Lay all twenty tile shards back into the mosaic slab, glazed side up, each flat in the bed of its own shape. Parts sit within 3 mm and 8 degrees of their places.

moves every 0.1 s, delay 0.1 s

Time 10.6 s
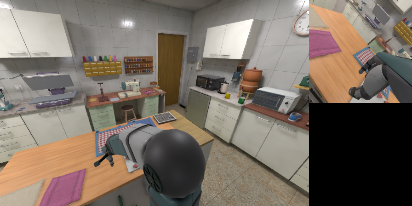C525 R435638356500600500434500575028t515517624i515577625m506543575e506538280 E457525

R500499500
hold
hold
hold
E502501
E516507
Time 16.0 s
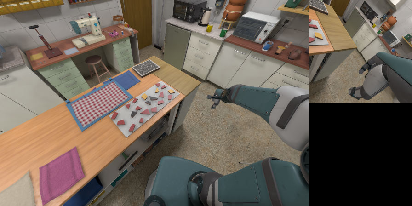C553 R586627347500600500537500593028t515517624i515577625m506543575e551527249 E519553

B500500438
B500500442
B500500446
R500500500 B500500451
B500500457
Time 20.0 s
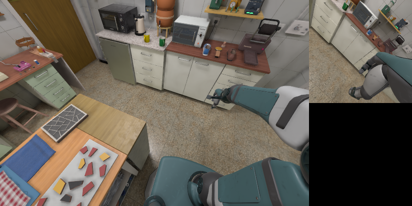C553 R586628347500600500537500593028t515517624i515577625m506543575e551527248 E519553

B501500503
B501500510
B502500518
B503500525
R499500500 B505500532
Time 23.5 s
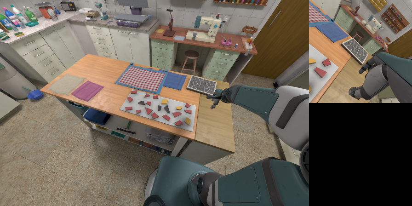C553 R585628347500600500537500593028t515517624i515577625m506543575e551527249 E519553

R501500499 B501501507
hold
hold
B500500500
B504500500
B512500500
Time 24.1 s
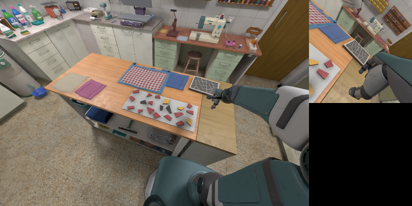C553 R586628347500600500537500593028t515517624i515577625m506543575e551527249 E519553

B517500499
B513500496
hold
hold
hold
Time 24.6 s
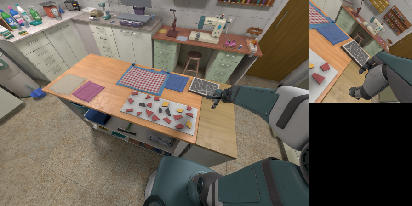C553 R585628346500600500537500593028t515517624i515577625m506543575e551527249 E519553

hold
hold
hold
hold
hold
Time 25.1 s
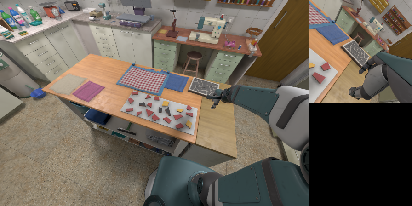C553 R585628347500600500537500593028t515517624i515577625m506543575e551527249 E519553

hold
R501500501
R507502508498504503500
R515504516496508506500
R524506527495512508500
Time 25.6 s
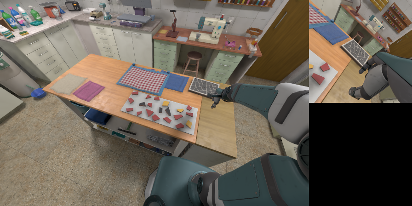C553 R588628349497600498540503591028t515517624i515577625m506543575e552527252 E519553

R530507534494515510500
R534509539493518512500
R537510541492519512500
R538510541492519511500
R538509541493519511500
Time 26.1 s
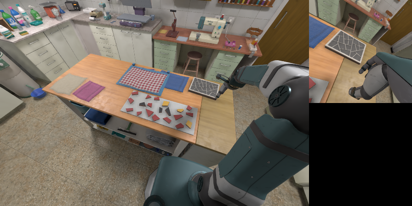C553 R603632368474596489563525573028t515517624i515577625m506543575e565535276 E519553

R538509542493519510500
R537509541492519510500
R534508537492517508500
R528507532493514507500
R521505524495511505500
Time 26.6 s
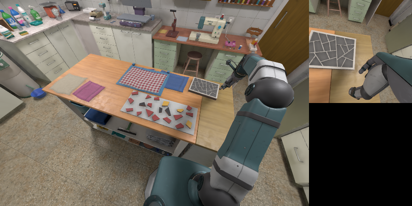C553 R622637389453587486576548543028t515517624i515577625m506543575e581558302 E519553

R514503516497508503500
R507500508498504501500
R502499503
hold
hold
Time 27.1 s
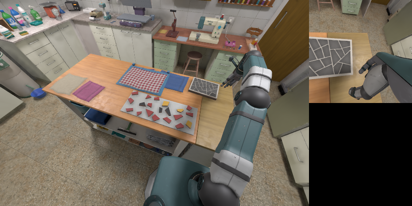C553 R627639395448584487578553533028t515517624i515577625m506543575e588577312 E519553

hold
hold
R496500496501496499500
R492500493502491498500
R489499495503484496500
R489499501503478495500
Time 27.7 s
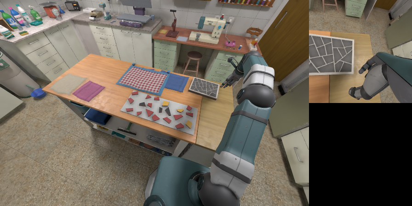C553 R624638393451586484576551541028t515517624i515577625m506543575e587572310 E519553

R491499508503475494500
R492499513503474493500
R493499517503473492500
R494500519503473492500
R494500519503474491500
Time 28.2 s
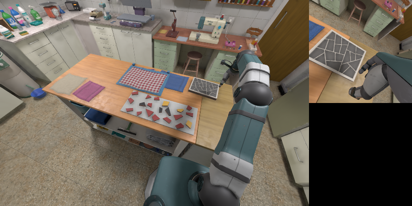C553 R621638399474592470552539576028t515517624i515577625m506543575e583570311 E519553

R494499519504474491500
R494499519504474490500
R494500519505474489500
R495501519506475488500
R495501520506476487500
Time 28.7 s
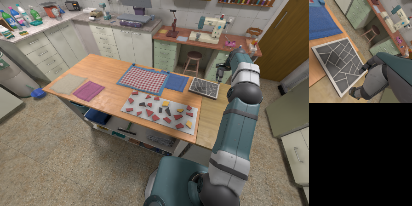C553 R619638409507596473516526595028t515517624i515577625m506543575e580573314 E519553

R496502522507477486500
R498504525507478486500
R500505525507481486500
R501507525507485488500
R502507521506490491500
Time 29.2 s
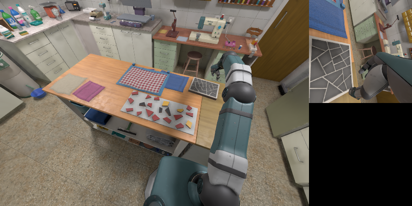C553 R620640423539592493482515597028t515517624i515577625m506543575e577575316 E519553

R503506517504494494500
R502503509
R501501503
hold
hold
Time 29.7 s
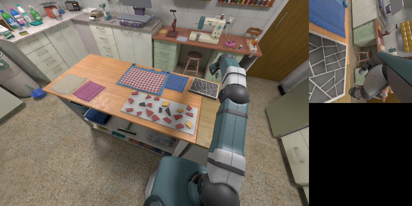C553 R621642429546589501475512596028t515517624i515577625m506543575e577581319 E519553

R494494494499500501500
R487486488498499501500
R476482478496498502500
R467484469494498503500
R461489462492497503500
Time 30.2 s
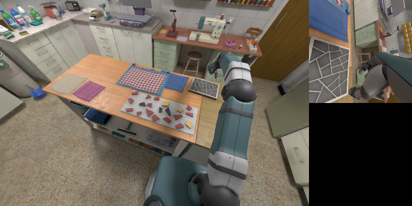C553 R613637422544590498473515595028t515517624i515577625m506543575e574571315 E519553

R458494459491497504500
R456497458491497504500
R456499458491497503500
R455500458491496503500
R455500458491496503500
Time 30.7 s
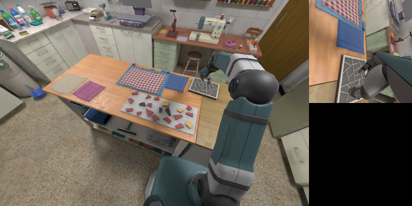C553 R591634400539591488466527590028t515517624i515577625m506543575e564550301 E519553

R455501458491495503500
R456501460491495502500
R461501464492495502500
R466501470493496502500
R474500477494497501500
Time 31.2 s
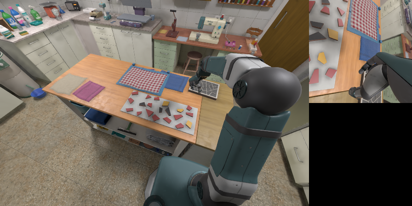C553 R569634378538590479457537582028t515517624i515577625m506543575e555539289 E519553

R481499484495497501500
R490499492
hold
R499500500
hold
R500500500
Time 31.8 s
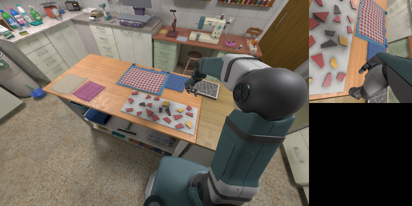C553 R562634372538589475454541578028t515517624i515577625m506543575e552537285 E519553

hold
R494500502500499500500
R482500506499497500500
R467500510498494500500
R454501514498491500500
R444500517497489500500
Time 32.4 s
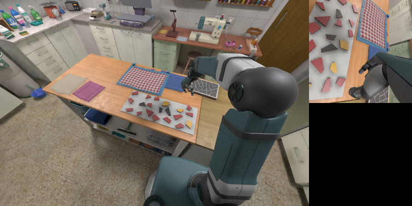C553 R554634375538589476450542575028t515517624i515577625m506543575e550538287 E519553

R439500518497489500500
R441502518497490500500
R447503516497492500500
R458505512498494500500
R470507508499495500500
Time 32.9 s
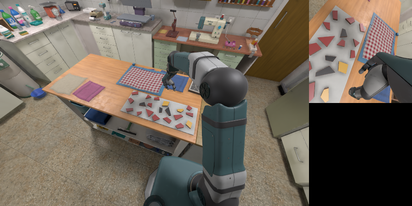C553 R525635384543588478437547562028t515517624i515577625m506543575e539547298 E519553

R483506505
R493503502
hold
hold
hold
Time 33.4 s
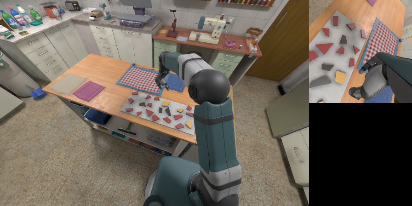C553 R516637387544587479434547558028t515517624i515577625m506543575e535550302 E519553

R490498503500499500500
R479496507501498500500
R467497510501497501500
R459499513501497501500
R452500515501497501500
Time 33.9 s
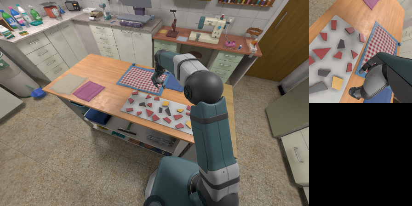C553 R508636390544588481432546557028t515517624i515577625m506543575e532553304 E519553

R449500515501497501500
R454500513501497501500
R462500511501498501500
R472500509
R480500506
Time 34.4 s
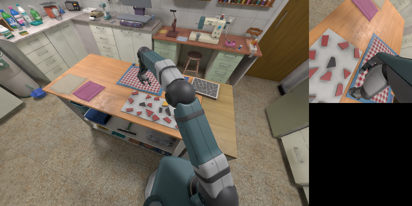C553 R484636397543589484428544554028t515517624i515577625m506543575e520569312 E519553

R490500503
hold
R500500500501500500500
R500500500
hold
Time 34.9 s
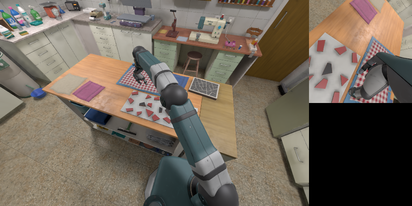C553 R478636399542589485428544554028t515517624i515577625m506543575e517575314 E519553

R500501499501499500500t500498500i500501500
R503509494505496501500
R506518487510494503500t500499500
R510527480515491504500
R512533477518490504500
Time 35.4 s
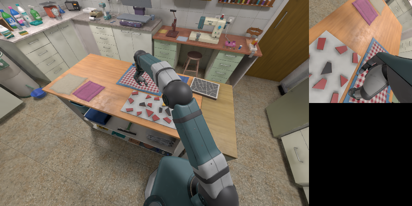C553 R479640397541591493424538553030t515516624i515578625m506543575e519565309 E519553

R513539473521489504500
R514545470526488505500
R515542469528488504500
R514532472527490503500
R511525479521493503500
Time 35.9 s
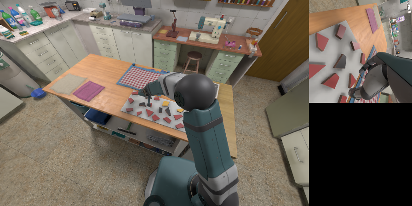C553 R486661385530586540412510546030t515516624i515578625m506543575e524549297 E519553

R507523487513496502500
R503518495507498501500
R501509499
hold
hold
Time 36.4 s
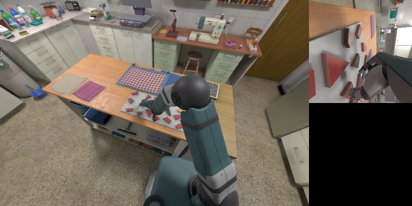C553 R489671379524575561408497540030t515516624i515578625m506543575e523552299 E519553

hold
R501499502493505503500t500503500i500498500m500500499
R503498504486512507500t500505500i500496500m500500497
R505498506481519512500t500502500i500498500m500500499
R507498507478526516500t500504500i500496500m500500499
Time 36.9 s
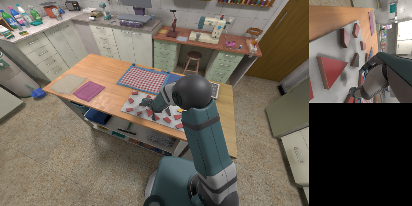C553 R490670379525582551412497548027t515518625i515576625m506544573e524551299 E519553

R508497508478530519500t500499500i500501500m500500502
R510497508481533520500i500501500
R511499507485535522500
R512500506489536523500
R512500504492535524500
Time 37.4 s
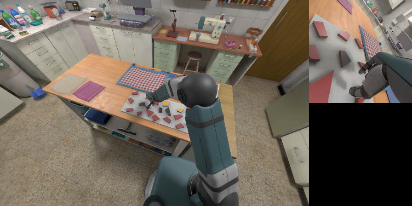C553 R493670381507600507453497588026t515518625i515576625m506543574e528552301 E519553

R513500503495534525500
R512501502498532525500
R511501501501527524500
R508501500503520519500
R506501500502513513500
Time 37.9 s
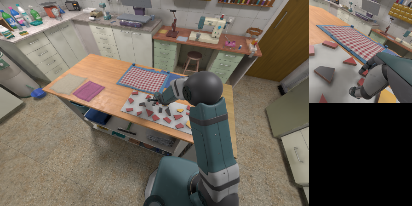C553 R497670383464593508514497599027t515518625i515576625m506543574e531551302 E519553

R504501500501507507500
hold
hold
hold
R502489500499500499500t500499500i500501500
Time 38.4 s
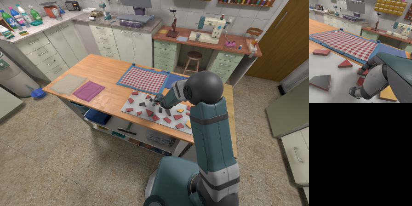C553 R499670383454587515526497596027t515518625i515576625m506543574e532552302 E519553

R504476501497500498500
R509466501492499495500
R514464501487498492500
R519473502482497490500
R524486503478496489500
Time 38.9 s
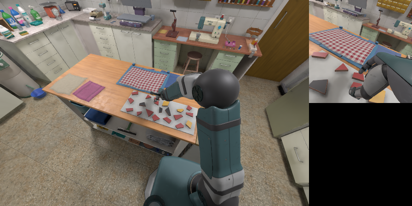C553 R502660383458591507526504597028t515517625i515577625m506543575e536545295 E519553

R526495503477495489500
R527499503477495490500
R526502502479495492500
R523503501482496494500
R517502500486497496500
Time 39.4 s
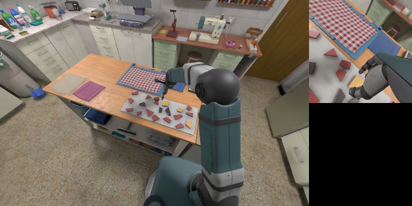C553 R517654383478591464521540589028t515517625i515577625m506543575e539549301 E519553

R512499500490497498500
R506499500495498499500
hold
R501500500
hold
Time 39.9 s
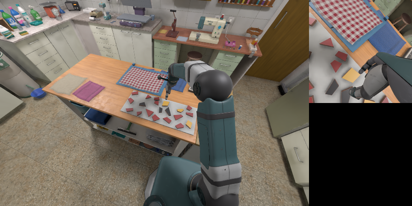C553 R522654383483585450520553583028t515517625i515577625m506543575e540554306 E519553

hold
hold
R496502500502494500500t500497500i500503500
R492505500505487499500
R488507500508480499500i500502500
R486509500510475498500
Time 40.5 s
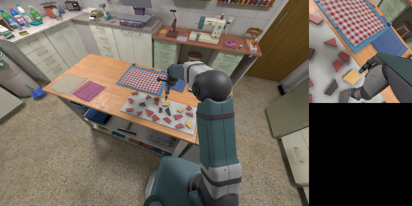C553 R520656383490587452509548587031t515515625i515579625m506543575e540554306 E519553

R484510500512471497500
R482510500514469496500
R482508499516469495500
R483505498516470494500
R484502497518471494500
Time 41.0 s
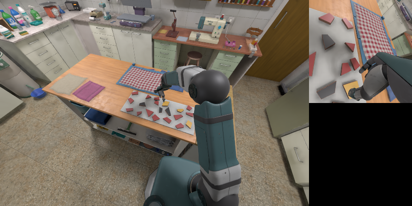C553 R513661384518596478461527588032t515514625i515579625m506543575e536551302 E519553

R484502497519472493500
R484504496521474493500
R485508496522477493500
R488513497521481493500
R490516497519485494500
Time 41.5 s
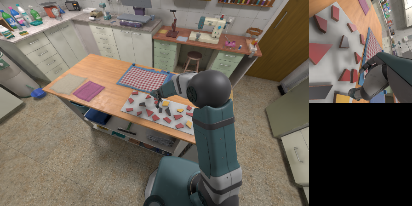C553 R505664384531591527425505566032t515514625i515579625m506543575e532547297 E519553

R493517498514490496500
R496516498509494498500
R498510499505497499500
hold
hold
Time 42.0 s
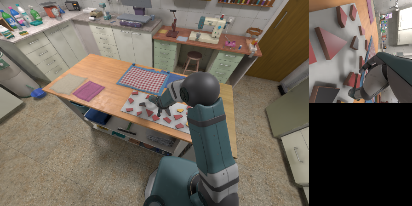C553 R503671384530582548417498555032t515514625i515579625m506543575e529551301 E519553

hold
R500507501
R498514500
R490511499500498500500
R482501498500497500500
R488490498
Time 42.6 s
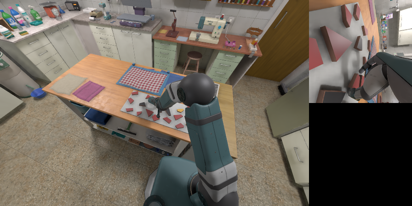C553 R501675384530582549416498554032t515514625i515579625m506543575e527554303 E519553

R498484499
R502488499
hold
hold
hold
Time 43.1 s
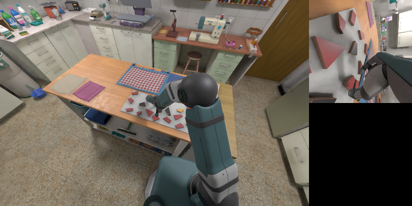C553 R498670384529582549415498553032t515514625i515579625m506543575e527551300 E519553

R503500503498503502500t500502500i500499500
R505501505495506504500t500501500
R506501505495507504500
R506501504496506504500
hold
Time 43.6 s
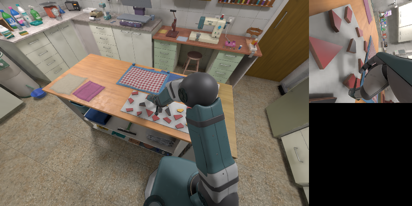C553 R500670385528586543419498559031t515515625i515578625m506543575e528552301 E519553

R501500501499501501500
R500500500
hold
hold
R500501500502497498500
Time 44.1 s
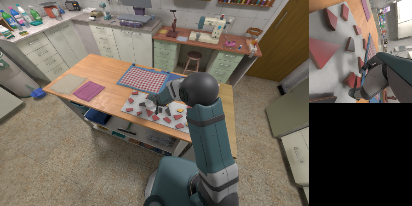C553 R500670385528587540421497561031t515515625i515578625m506543575e529552301 E519553

R500502499505495496500
R500503498507493495500
R499503499508493495500
R499505500505495497500
R500506500502498499500
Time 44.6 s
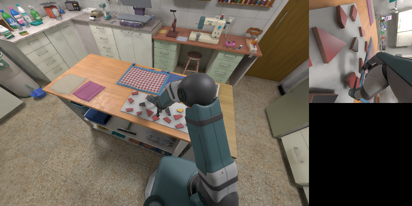C553 R500672385529581551415497553031t515515625i515578625m506543575e528553302 E519553

R501505500
R501506499
R500505500501499499500
R500503500
R500501500500500500500
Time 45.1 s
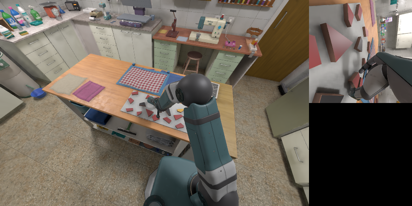C553 R500675386530579553414498551031t515515625i515578625m506543575e527555304 E519553

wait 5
R500501500
hold
hold
Rt501500500
hold
hold
hold
R500499500
Rt502500500
Rt501500500
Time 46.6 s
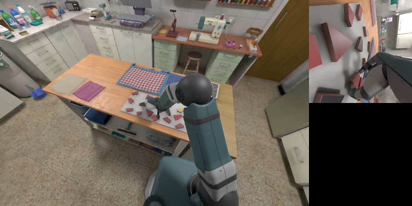C553 R500675386530580553414498552030t515515624i515578625m506543575e527555304 E519553

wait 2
Rt500505500i500495500
hold
Rt500505500i500495500
Rt500504500i500495500
Rt500504500i500495500
Rt500504500i500495500
